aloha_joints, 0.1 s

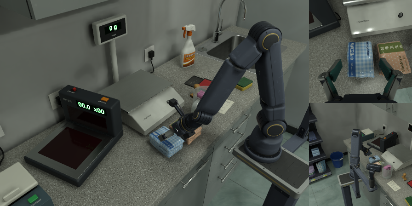R joints -47 13 10 143 -93 34 -40, 392 212 1004, 64 2 -77, 3 -100 0, 96. Camera -162 740 1716, 62 -51 -59, -63 -78 0
[-0.823, 0.228, 0.179, 2.489, -1.615, 0.591, -0.704, 1.00]

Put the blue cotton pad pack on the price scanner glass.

[-0.823, 0.244, 0.177, 2.491, -1.643, 0.592, -0.674, 1.00]
